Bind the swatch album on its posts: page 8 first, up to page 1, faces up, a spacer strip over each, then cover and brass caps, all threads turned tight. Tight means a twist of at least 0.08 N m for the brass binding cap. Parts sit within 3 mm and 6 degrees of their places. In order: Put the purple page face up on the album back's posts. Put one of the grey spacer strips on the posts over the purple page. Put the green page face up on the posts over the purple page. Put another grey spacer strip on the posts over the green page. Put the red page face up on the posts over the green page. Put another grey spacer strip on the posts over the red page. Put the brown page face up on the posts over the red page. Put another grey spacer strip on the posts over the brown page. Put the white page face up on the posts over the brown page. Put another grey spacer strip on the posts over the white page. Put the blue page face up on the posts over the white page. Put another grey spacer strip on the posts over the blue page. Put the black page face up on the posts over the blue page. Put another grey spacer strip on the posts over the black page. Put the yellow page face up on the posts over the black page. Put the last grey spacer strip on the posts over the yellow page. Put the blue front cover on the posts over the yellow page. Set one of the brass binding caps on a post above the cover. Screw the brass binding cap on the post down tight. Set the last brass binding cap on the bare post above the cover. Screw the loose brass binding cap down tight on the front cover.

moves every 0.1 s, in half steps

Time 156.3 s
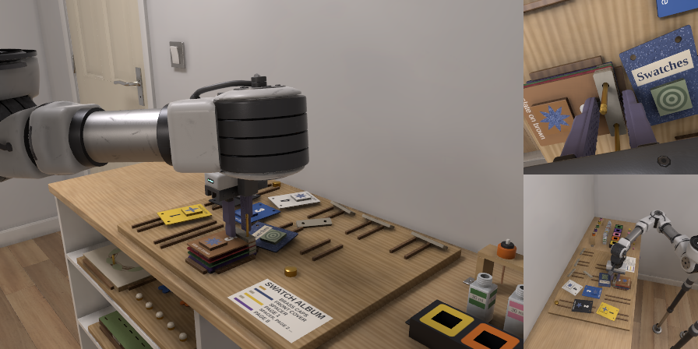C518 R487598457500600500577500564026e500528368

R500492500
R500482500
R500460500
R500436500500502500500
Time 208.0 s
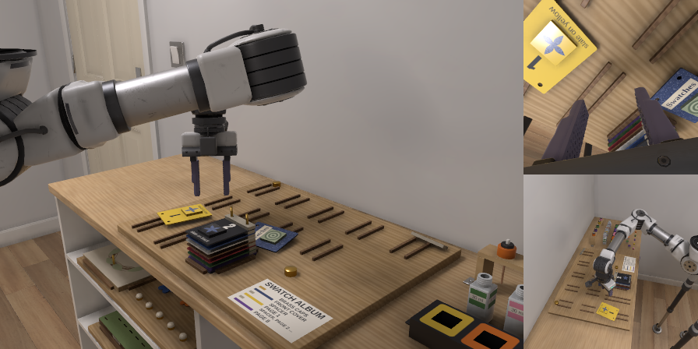C518 R469590488501599485600500510050e501517412

R446538583526428506500
R463524557520450506500
R479512534512472504500
R494504514
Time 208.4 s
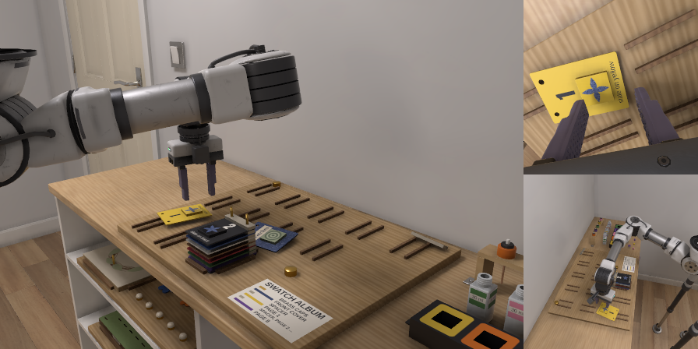C518 R461596500501600499589500546050e501524419

R498502504502496502500
R500500500
hold
hold
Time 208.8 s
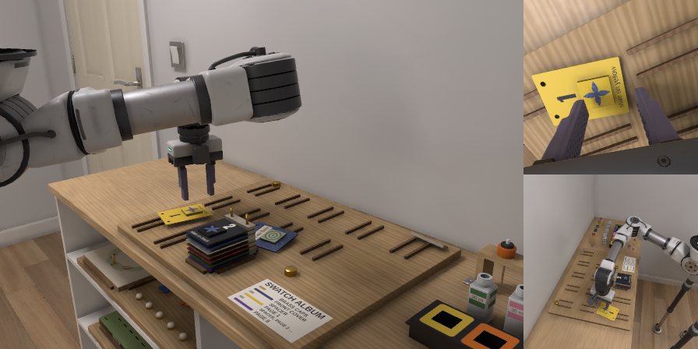C518 R461596501500600500588500548050e501524420

R492512496500502500500
R484524492
R480530490500502500500
R484530490
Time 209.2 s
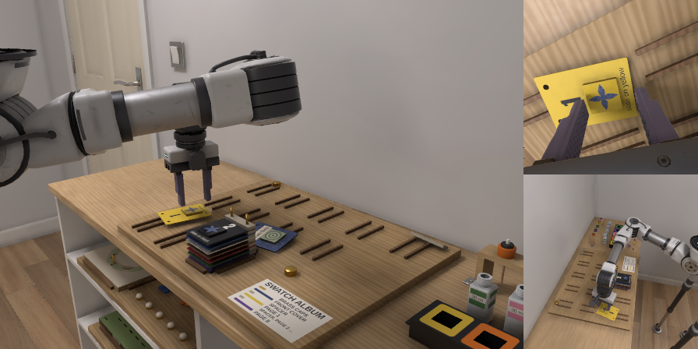C518 R458600499500600500589500546050e501526420

R490526494
R494518498500500500460
R498508498500500500460
R500504498500500500460
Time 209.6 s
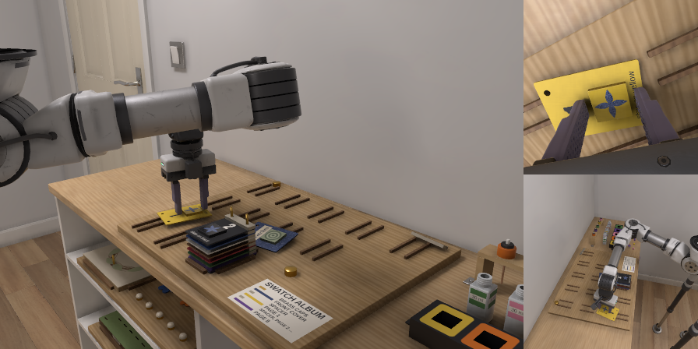C518 R457603499500600500589500546043e501527420

R502500500500500500460
R500500500500500500490
R500500500500500500490
R500496500500502500490
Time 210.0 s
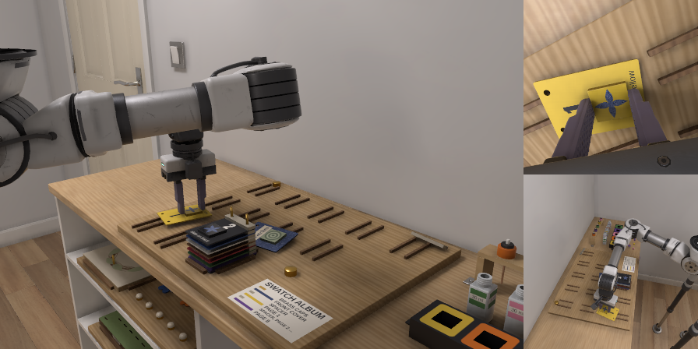C518 R457603498500600500589500546037e501527420

R502478496500508500500
R504452488500522500500
R511412470500550500500
R515384454500580500500
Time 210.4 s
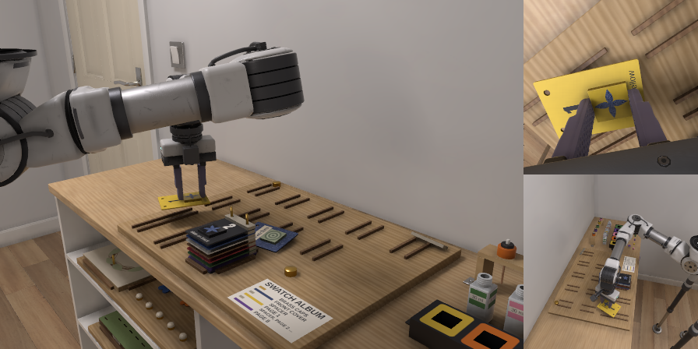C518 R458591495500600501597500524037e501522416

R519400440498604500500
R521438434498614500500
R523474432498620500500
R523490432500620500500
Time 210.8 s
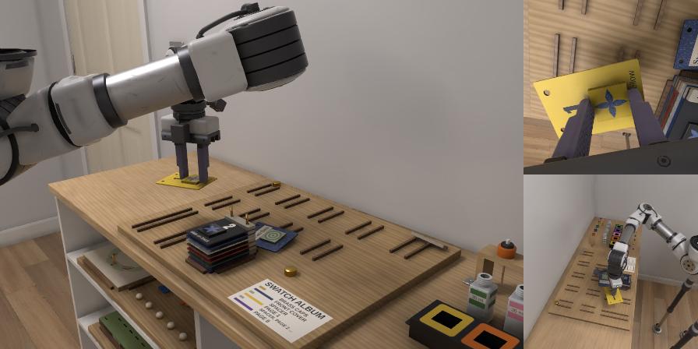C518 R463579482500600500585500447037e501510401

R521498432500620500500e491470424
R521500432500620500500e497502422
R521502432498620500500e497508422
R523502432498620500500e489496422
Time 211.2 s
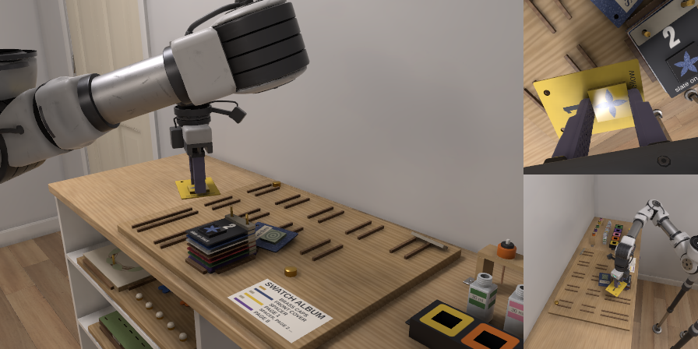C518 R467579468500600500518500402037e500508385

R523500432498622500500e487502422
R521500434500620500500e484506420
R519506438500612500500e479498426
R517514444500598500500
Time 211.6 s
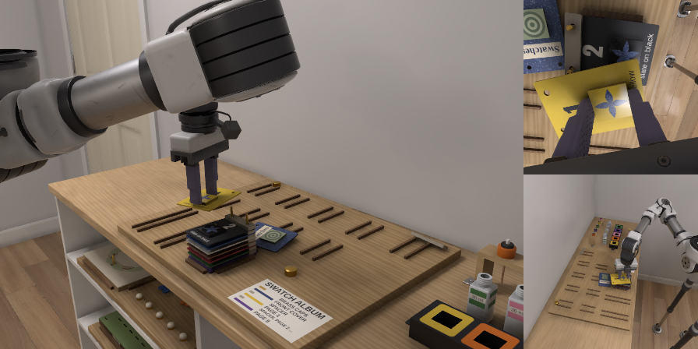C518 R472580455500600500442500419037e496507370

R513518460500570500500
R506516478498540500500
R504510492498516500500
hold
